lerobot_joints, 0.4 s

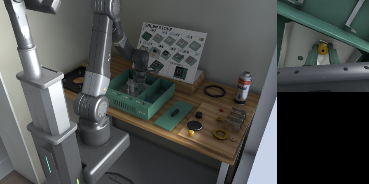R joints -7 32 107 0 41 70, 451 -19 36, 0 0 -100, -89 -46 0, 23. Torso joints 374. Base. Camera -581 -654 829, 71 45 -55, 53 -85 -1
{"j1.pos": -6.8, "j2.pos": 32.2, "j3.pos": 106.9, "j4.pos": 0.0, "j5.pos": 40.7, "j6.pos": 69.5, "grip.pos": 21, "t1.pos": 373.8, "forward.pos": 0.0, "left.pos": 0.0, "turn_left.pos": 0.0}

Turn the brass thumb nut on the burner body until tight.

{"j1.pos": -6.8, "j2.pos": 32.3, "j3.pos": 106.8, "j4.pos": -0.2, "j5.pos": 40.9, "j6.pos": 119.9, "grip.pos": 18, "t1.pos": 373.8, "forward.pos": 0.0, "left.pos": 0.0, "turn_left.pos": 0.0}
